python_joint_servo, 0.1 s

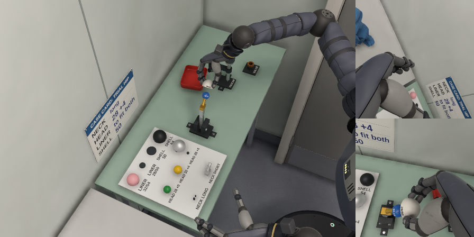R joints 113 73 -102 105 -100 72 -103, 554 -361 1043, 6 38 -92, 81 -56 -18, 31, tips 15 22 124, 24 68 125, 6 69 125, -10 42 56, -22 41 51. L joints 42 48 -16 144 -143 83 -41, 498 168 1169, 62 -78 -14, -73 -63 26, 96, tips 15 12 123, 21 -106 124, 4 -106 125, -13 -107 122, -28 -104 102. Torso joints 647. Camera 523 557 2058, 10 -59 -80, -99 -11 -3
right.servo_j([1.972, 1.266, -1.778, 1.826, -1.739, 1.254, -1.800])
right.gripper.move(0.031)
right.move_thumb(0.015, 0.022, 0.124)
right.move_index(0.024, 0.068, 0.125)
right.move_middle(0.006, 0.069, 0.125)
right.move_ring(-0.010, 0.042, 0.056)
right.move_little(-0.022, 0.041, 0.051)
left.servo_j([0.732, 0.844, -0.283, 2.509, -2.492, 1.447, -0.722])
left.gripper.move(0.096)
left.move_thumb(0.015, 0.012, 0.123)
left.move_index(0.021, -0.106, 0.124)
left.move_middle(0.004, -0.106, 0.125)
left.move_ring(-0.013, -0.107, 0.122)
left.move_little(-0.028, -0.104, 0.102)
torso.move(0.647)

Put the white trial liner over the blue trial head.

right.servo_j([1.957, 1.277, -1.792, 1.842, -1.755, 1.230, -1.779])
right.gripper.move(0.016)
right.move_thumb(0.017, 0.048, 0.116)
right.move_index(0.022, 0.055, 0.121)
right.move_middle(0.005, 0.056, 0.121)
right.move_ring(-0.011, 0.042, 0.057)
right.move_little(-0.021, 0.041, 0.051)
left.servo_j([0.732, 0.844, -0.282, 2.509, -2.491, 1.447, -0.721])
